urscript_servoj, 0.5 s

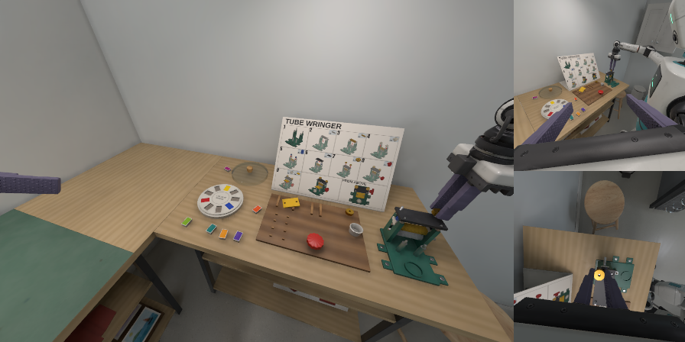R joints 107 59 -103 74 -83 94 116, 515 -445 138, 0 -1 -100, -98 22 0, 23. L joints -29 56 83 127 -39 91 -12, 261 299 341, 44 -82 -38, -80 -54 25, 128. Torso joints 304. Base. Camera 157 9 489, 81 9 -58, 11 -99 0
servoj([1.8618, 1.0311, -1.8002, 1.2883, -1.4407, 1.6325, 2.0315]) # right
rq_move(209) # right
servoj([-0.5054, 0.9843, 1.4508, 2.2208, -0.6765, 1.5800, -0.2121]) # left
rq_move(0) # left
set_torso([0.304])
set_base([0.000, 0.000, 0.0000])

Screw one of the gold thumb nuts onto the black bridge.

servoj([1.8849, 1.0310, -1.8369, 1.2944, -1.4232, 1.6141, 2.8628]) # right
rq_move(185) # right
servoj([-0.5050, 0.9862, 1.4515, 2.2200, -0.6758, 1.5797, -0.2109]) # left
set_base([0.000, 0.000, 0.0003])
